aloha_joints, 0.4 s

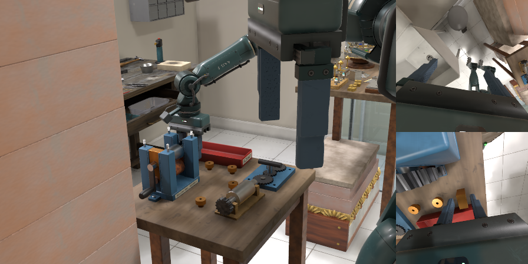R joints 74 64 -99 74 -90 65 140, 470 -469 37, 0 0 -100, 77 -64 0, 38. L joints -27 132 33 84 127 -92 17, 455 382 414, 0 0 -100, 0 -100 0, 110. Torso joints 420. Base. Camera 577 769 561, -10 -93 -35, -99 12 -4
[-0.472, 2.306, 0.571, 1.468, 2.210, -1.607, 0.289, 1.00, 1.292, 1.114, -1.729, 1.285, -1.575, 1.143, 2.441, 0.34, 0.420, 0.000, 0.000, 0.000]

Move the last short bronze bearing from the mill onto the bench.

[-0.473, 2.306, 0.571, 1.467, 2.210, -1.607, 0.289, 1.00, 1.431, 1.163, -1.668, 1.403, -1.587, 1.335, 2.329, 0.34, 0.420, 0.000, 0.000, 0.000]
